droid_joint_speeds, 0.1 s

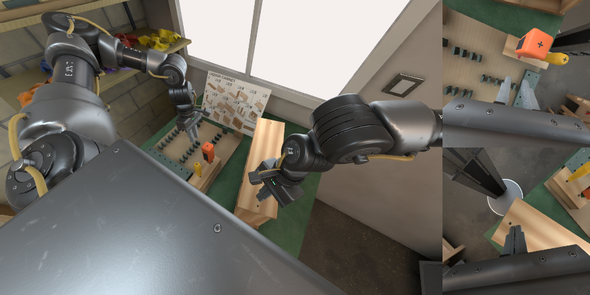R joints 100 1 -94 127 -67 12 67, 284 13 316, -22 12 -97, 47 88 0, 0. L joints 107 62 -126 120 -63 9 64, 388 375 236, -11 -19 -97, -98 -15 14, 22. Torso joints 877. Base. Head 34 55. Camera 109 40 761, 47 32 -82, 56 -83 0

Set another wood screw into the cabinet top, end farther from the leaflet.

[0.07, 0.03, 0.07, 0.02, 0.00, 0.10, 0.02, 0.95, -0.17, 0.54, -0.09, 0.17, 0.03, -0.19, -0.94, 0.80, -0.037, 0.000, 0.000, 0.00, 0.00, 0.00]
